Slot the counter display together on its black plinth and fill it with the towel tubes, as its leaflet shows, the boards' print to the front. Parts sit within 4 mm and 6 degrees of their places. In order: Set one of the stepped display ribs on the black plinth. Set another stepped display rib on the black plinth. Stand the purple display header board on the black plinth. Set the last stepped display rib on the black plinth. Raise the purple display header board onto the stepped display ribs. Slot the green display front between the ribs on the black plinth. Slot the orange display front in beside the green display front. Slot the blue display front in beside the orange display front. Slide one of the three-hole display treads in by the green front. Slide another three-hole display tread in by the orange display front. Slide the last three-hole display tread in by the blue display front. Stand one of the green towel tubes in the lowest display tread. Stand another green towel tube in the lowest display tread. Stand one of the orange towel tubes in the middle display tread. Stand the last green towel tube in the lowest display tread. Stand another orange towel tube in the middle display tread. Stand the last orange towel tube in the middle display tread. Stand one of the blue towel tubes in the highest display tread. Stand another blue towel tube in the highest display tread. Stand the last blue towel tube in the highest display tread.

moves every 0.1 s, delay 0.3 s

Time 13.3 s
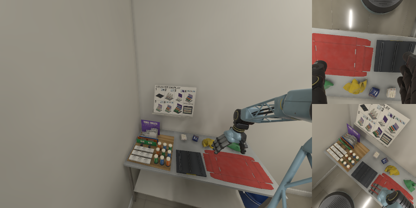C527 R632656375500600500401500516152t500408676i530590678m500590678r470590678e597523284

hold
R500499500500507500500t500503500i500497500m500497500r500497500
R500498500500518500500t500507500i500493500m500493500r500493500
R500498500500529500500t500510500i500490500m500490500r500490500
R500498500500537500500t500510499i500490499m500490499r500490499
R500498500500535500500t500509499i500490499m500490499r500490499
R500498500500529500500t500507500i500490500m500490500r500490500
R500499500500518500500t500506500i500490500m500490500r500490500
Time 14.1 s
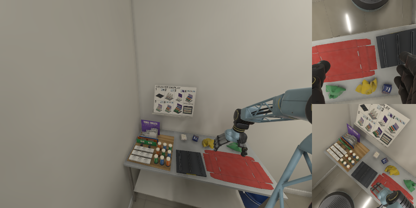C527 R632655375500600500416500554137t500418676i530579678m500579678r470579678e594522286

R500499500500507500500t500507500i500490500m500490500r500490500
Rt500507500i500489500m500489500r500489500
Rt500508499i500489500m500489500r500489500
Rt500508499i500489500m500489500r500489500
Rt500509500i500489500m500489500r500489500 B500500501
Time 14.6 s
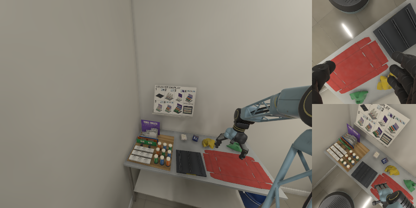C527 R632654375500600500435500576111t500429676i530563678m500563678r470563678e592522286

Rt500509500i500489500m500489500r500489500 B503500508
Rt500510500i500488500m500488500r500488500 B508500520
R499501502t500511500i500488500m500488500r500488500 B513500534
R498501502t500510500i500488500m500488500r500488500 B517501546
Rt500510500i500489500m500489500r500489500 B520501556
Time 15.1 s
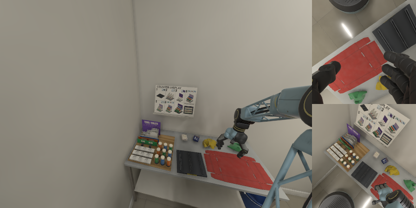C527 R632654375500600501434499575082t500441676i530546678m500546678r470546678e592522287

Rt500511500i500489500m500489500r500489500 B523501563
R499500500t500511500i500489500m500489500r500489500 B525502567
R499500501t500512500i500489500m500489500r500489500 B526502570
Rt500512500i500489500m500489500r500489500 B525502568
Rt500512500i500495500m500495500r500495500 B524502564
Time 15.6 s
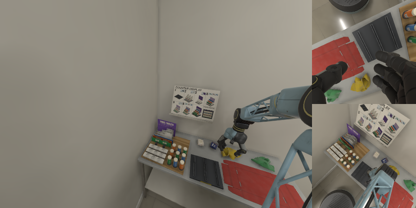C527 R631655375500600501434500575049t500456676i530528678m500528678r470528678e592522286

Rt500512500i500495500m500495500r500495500 B521501558
Rt500512500 B518501549
Rt500505500i500499500m500499500r500499500 B515501539
R501499499500500500500t500507498i500495499m500495499r500495499 B510501527
R502500499t500502500i500499500m500499500r500499500 B505500513
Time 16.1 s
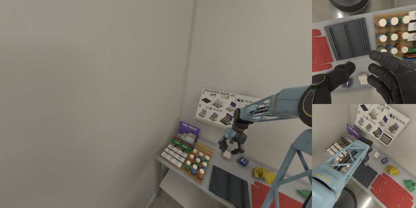C527 R631655375500600500434500575021t500473676i530518678m500518678r470518678e592522286

Rt500505500
R501500498t500506498i500498499m500498499r500498499
Rt500500501i500501500m500501500r500501500
Rt500501500
Rt500500501
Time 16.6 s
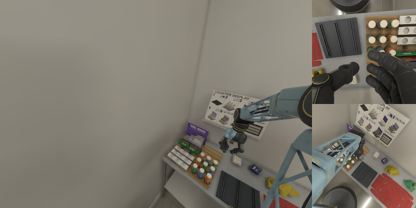C527 R632655375500600500434500575012t500480675i530515678m500515678r470515678e592522286

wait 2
R497505509501505501500
R495510520502512502500
R492517533504519502500
R490522542505524503500
R488526548507529503500
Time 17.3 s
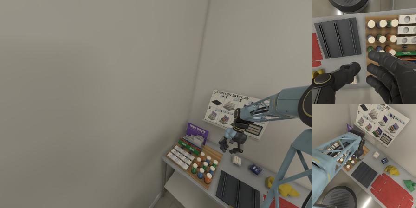C527 R631656378499600501439499579012t500480676i530516678m500516678r470516678e593524290

R487529551508533502500
R486528549509534501500
R486526546509533500500
R487523541508530499500
R487519537508527498500
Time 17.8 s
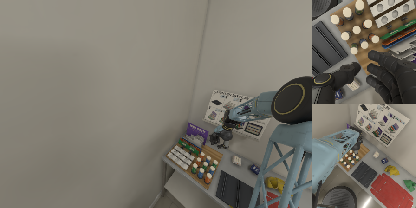C527 R625669402498599513486487598012t500481676i530516678m500516678r470516678e594532307

R487516535507524498500
R487517534506523497500e473515530
R487520536506522497500e476518531
R486522537506521496500e476522532
R486526535505519496500e472526534
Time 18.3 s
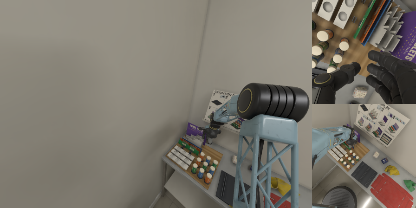C527 R618680423509597524536475590012t500481676i530516678m500516678r470516678e583540325

R487531532504517497500
R490530522503511498500
R496524510502505498500
R500513502
hold
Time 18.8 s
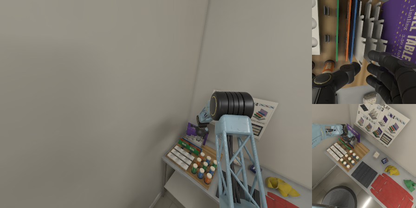C527 R611695442522594525563466570012t500481676i530516678m500516678r470516678e570554342

hold
R501499499500500500500
hold
R498498503500501500500
R495496506
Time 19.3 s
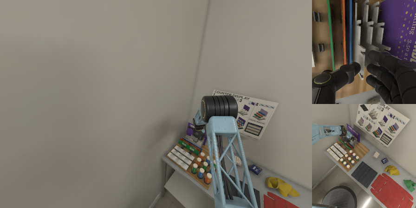C527 R611700443524593526564464568012t500481676i530516678m500516678r470516678e568556344

R496496505500501500500
hold
R500500500
hold
hold
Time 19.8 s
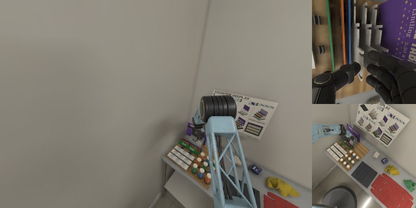C527 R610698445525594525565465567012t500481676i530516678m500516678r470516678e567557345

R499501500
R499502501
R499505501
R500508500
R500511499
R500511500
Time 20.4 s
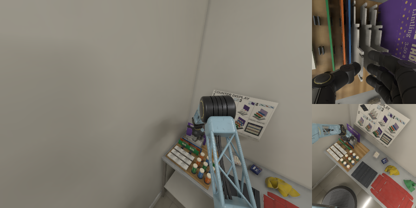C527 R609699445525594526565465567012t500481676i530516678m500516678r470516678e566558345

R500510500
R500508500t500501500i500499500m500499500r500499500
R500506500t500505500i500496500m500496500r500496500
R500503500
Rt500505500i500495500m500495500r500495500
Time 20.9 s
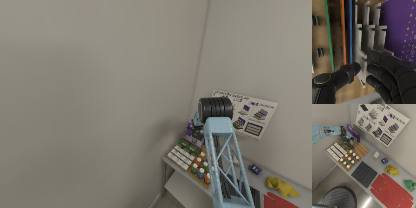C527 R609705445525594525565465567012t500481676i530516678m500516678r470516678e566561348

Rt500505500i500495500m500495500r500495500
Rt500501500i500495500m500495500r500495500
Rt500503498i500499499m500499499r500499499
Rt500512494i500495497m500495497r500495497
Rt500521490i500491496m500491496r500491496
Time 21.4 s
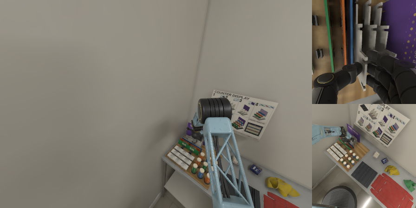C527 R609706445525594526565465567003t500485677i530511678m500511679r470511679e566561348

Rt500524488i500489495m500489495r500489495
R501497500498500502500t500522489r500489495
R501495501495500504500m500489495
R501494501494501506500
R501493501495500506500
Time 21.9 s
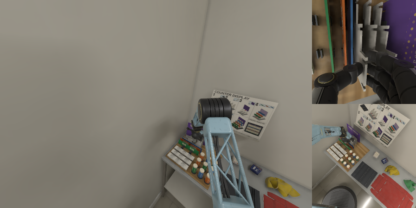C527 R609705445524594524566466568000t500487675i530510677m500510677r470511677e568561348

R502486500497500504500
R503478499
R511469494500499500500
R523464487500497500500
R536464476500494500500
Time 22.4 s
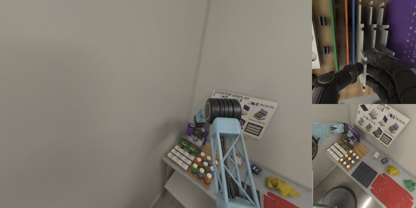C527 R610699445517597517568476569000t500487675i530510677m500510677r470510677e575560346

R542468466500491500500
R538476460500486501500
R533483457500483501500
R528488457500481501500e523479465
R522492457500480501500e514482470
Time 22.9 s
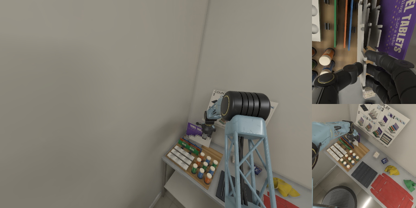C527 R627682431514597520557476579000t500487675i530510677m500510677r470510677e587546330

R519495458500480501500e512485473
R518497459499479501500e512488475
R518498460499478501500e513490477
R516499461499478501500e512492479
R517500462499478501500e514494480
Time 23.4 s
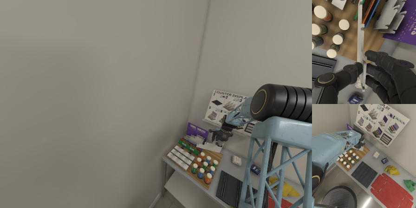C527 R639678408505597524524476594000t500487675i530510677m500510677r470510677e596536313

R519501464499477501500e520497479
R520502465499476501500e525499478
R522502465499476501500e527501479
R527505464499475501500e530505480
R533509461499474501500e533509481
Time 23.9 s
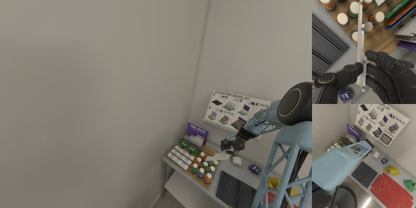C527 R649678387494597522483477596000t500487675i530510677m500510677r470510677e605533301

R537514458499475501500
R539517456499478501500
R540521454500482501500
R541523454500484500500
R536522456499487500500
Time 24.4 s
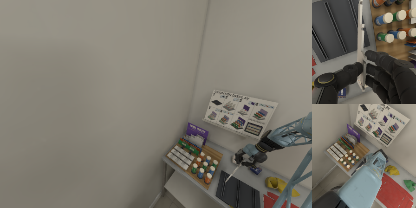C527 R666684365484597516442478579000t500487675i530510677m500510677r470510677e623538290

R531520462499490500500
R522518474500493500500
R512516485
R504510494499499500500
hold
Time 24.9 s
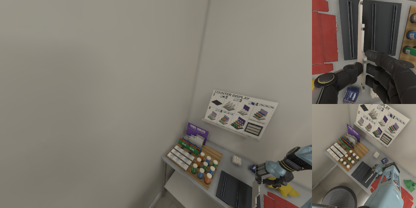C527 R684696344480597512426477564000t500487675i530510677m500510677r470510677e638546281

hold
R500499500500500499500
hold
R499500500
R497500499499500499500
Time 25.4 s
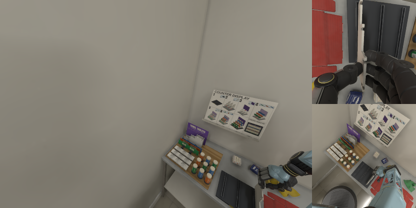C527 R685698342480597511426478563000t500487675i530510677m500510677r470510677e640547281

R495501499
R494501499499499498500
R494501498499499498500
R494501498499499498500
R495502498
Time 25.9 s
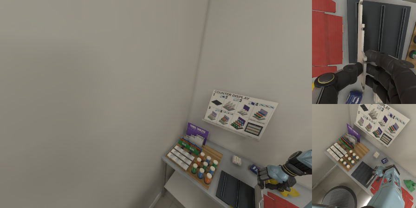C527 R684699342482598510425480563000t500487675i530510677m500510677r470510677e638546282

R497503497499500500500
R498504497
R499505498
R500505499
R501505500
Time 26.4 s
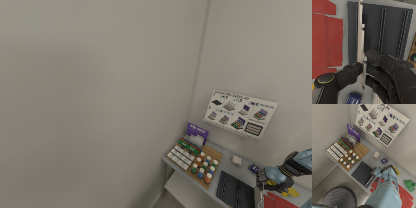C527 R682700340484598508424482562000t500487675i530510677m500510677r470510677e637545283

R501505501
R501504502500500499500
R501502502
R499502500501500499500
R498503498502500498500
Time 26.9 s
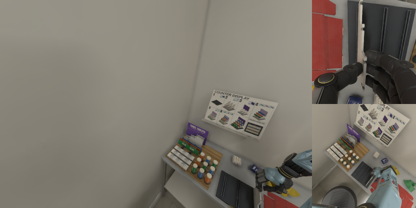C527 R682703341484598508424482562000t500487675i530510677m500510677r470510677e638547284

R498503497503500498500
R498503497
R499504498501500499500
R500500500500500500500
hold
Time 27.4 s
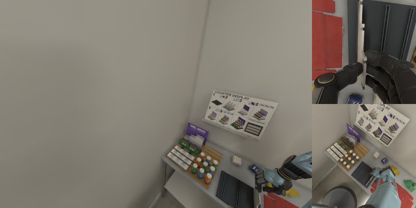C527 R682705340486598511423482562000t500487675i530510677m500510677r470510677e639546282

hold
hold
hold
hold
R499500500t500520490m500491497r500491497
Rt500509496i500496498m500496498r500496498
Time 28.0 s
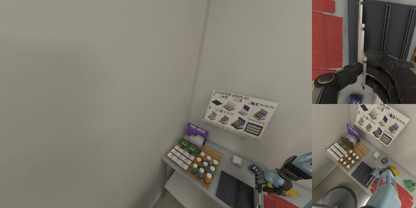C527 R681705340486598511423482562000t500487675i530510677m500510677r470510677e638546282

Rt500499500i500500501m500499500r500499500
Ri500501500m500501500r500501500
hold
Rt500500499i500501500m500501500r500501500
Rt500499500i500502500m500502500r500502500
Rt500496500i500504500m500504500r500504500
Rt500496500
Ri500503500
Ri500502500m500502500r500502500
Ri500502500
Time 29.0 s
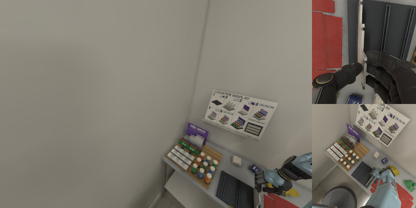C527 R681705340486598511423482562007t500483675i530514677m500514677r470514677e638546282

hold
Rm500501501
Ri500501501r500501501
hold
hold
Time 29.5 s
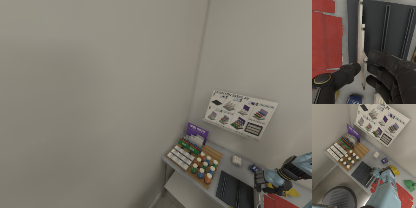C527 R681705340486598511423482562012t500481675i530517677m500516677r470517677e638546282

hold
hold
hold
hold
hold
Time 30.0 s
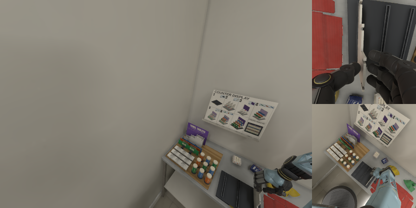C527 R681705340486598511423482562013t500481675i530518678m500517678r470518678e638546282

hold
R500491500
R500481500
R501472499500501500500
R502468500500503500500
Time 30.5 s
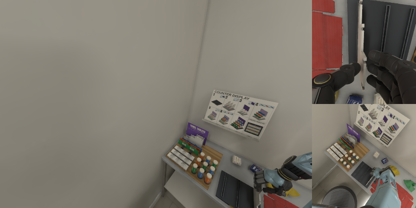C527 R681704340486598511423482562013t500481675i530518678m500517678r470518678e638546282

R501470506501508501500
R497475514501514501500i500499500r500499500
R490483529502522502500
R482489543502528502500
R477494550503532502500
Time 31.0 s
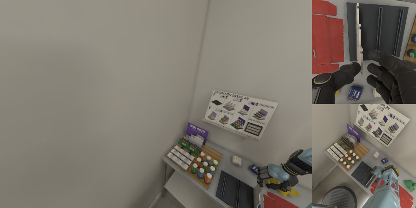C527 R682689342487598513429481568013t500481675i530518678m500517678r470518678e629538279

R474497552503533501500
R474500548503530501500
R475502544503526500500
R477502540503524500500
R477502538503523500500e479500523
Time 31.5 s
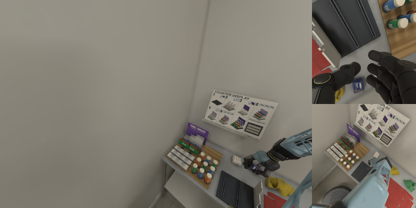C527 R671685366494597523476476594013t500481675i530517678m500517678r470517678e618536292

R477503537503522499500e482501521
R477503536503521499500e481502521
R476503536502520499500e479504524
R474504536502520499500e476505526
R474505537502519499500e472506528
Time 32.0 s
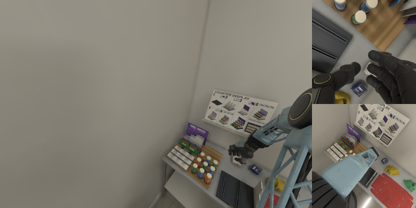C527 R659686388506596528519471594013t500481675i530517678m500517678r470517678e607536305

R472505538502517499500e470508530
R470505540502516498500e470510531
R468507541502515498500e471513531
R467507545501513499500e475516530
R465509548501510499500e475520532
